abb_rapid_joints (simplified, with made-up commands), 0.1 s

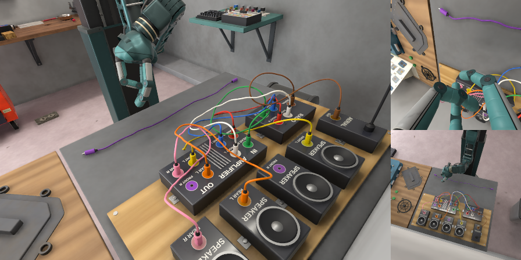R joints 4 0 130 -67 -107 -99, 370 -180 163, 27 -43 -86, 42 86 -29, 27, tips 0 30 106, 15 9 152, -16 9 152. Torso joints 706. Base. Camera 851 -366 436, -63 48 -61, 65 76 -8
MoveAbsJ [4.5,0.1,130.1,-67.5,-107.4,-99.1], v10, fine, tool0;
g_MoveTo 26.9;
Set_thumb [0.0,29.9,106.4];
Set_index [15.0,8.7,152.3];
Set_middle [-15.6,9.0,152.2];
Set_torso [706.2];
Set_base [0.0,0.0,0.0];

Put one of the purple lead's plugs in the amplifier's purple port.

MoveAbsJ [9.2,-2.0,123.0,-73.1,-103.3,-103.0], v400, fine, tool0;
g_MoveTo 26.4;
Set_thumb [0.0,29.8,106.5];
Set_index [15.0,9.4,152.4];
Set_middle [-15.1,9.1,152.2];
Set_base [-0.1,0.0,0.0];
